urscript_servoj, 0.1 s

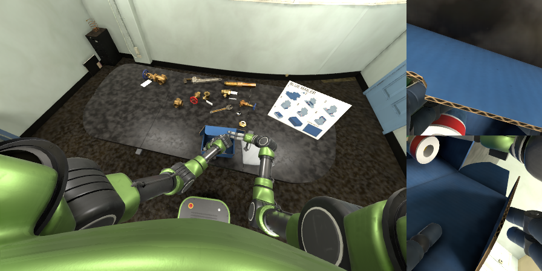R joints 10 1 91 38 -60 -115, 573 -118 936, 33 91 -26, -56 41 72, 67, tips 0 -43 146, 12 40 146, -12 42 147. L joints -36 21 55 -33 -96 -33, 520 -2 771, 27 -1 -96, -21 97 -7, 32, tips 0 25 144, 12 -26 146, -12 -23 146. Torso joints 706. Base. Camera 96 8 1696, 50 6 -86, 13 -99 0
servoj([0.1831, 0.0147, 1.5814, 0.6674, -1.0396, -2.0089]) # right
rq_move(119) # right
set_thumb([0.000, -0.043, 0.146]) # right
set_index([0.012, 0.040, 0.146]) # right
set_middle([-0.012, 0.042, 0.147]) # right
servoj([-0.6299, 0.3621, 0.9610, -0.5713, -1.6794, -0.5818]) # left
rq_move(189) # left
set_thumb([0.000, 0.025, 0.144]) # left
set_index([0.012, -0.026, 0.146]) # left
set_middle([-0.012, -0.023, 0.146]) # left
set_torso([0.706])
set_base([0.000, 0.000, 0.0000])

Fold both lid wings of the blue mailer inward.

servoj([0.1845, 0.0167, 1.5687, 0.6865, -1.0166, -2.0457]) # right
rq_move(142) # right
set_thumb([0.000, -0.032, 0.146]) # right
set_index([0.012, 0.039, 0.146]) # right
set_middle([-0.012, 0.030, 0.147]) # right
servoj([-0.6270, 0.3633, 0.9331, -0.5611, -1.6514, -0.5736]) # left
rq_move(195) # left
set_thumb([0.000, 0.023, 0.145]) # left
set_index([0.012, -0.023, 0.146]) # left
set_torso([0.705])
set_base([0.000, 0.000, -0.0002])
